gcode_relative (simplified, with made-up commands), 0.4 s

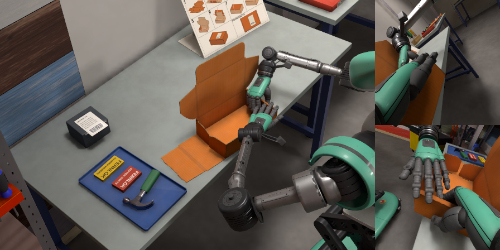R 553 -89 813, -38 8 -92, 5 100 6, 5, tips 14 40 124, 21 60 124, 4 60 124, -12 59 122, -29 60 109. L 483 -11 809, 15 -32 -94, -35 87 -35, 32, tips 55 -104 74, 28 -146 94, 5 -157 98, -19 -146 96, -40 -123 85. Base. Camera -291 1026 2140, 54 -46 -70, -69 -72 -6

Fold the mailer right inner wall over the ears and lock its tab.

T1 G91 G1 X3.1 Y-0.1 Z7.4 A0.2 B-1.9 C0.4 S0.0
T1 M100 (ring) 0.4 -1.3 -0.2
T2 G91 G1 X1.0 Y-3.0 Z15.6 A-3.0 B-1.1 C0.0 S12.1
T2 M100 (index) -0.3 1.9 2.1
T2 M100 (middle) 0.1 2.4 2.6
T2 M100 (ring) 0.8 0.1 0.3
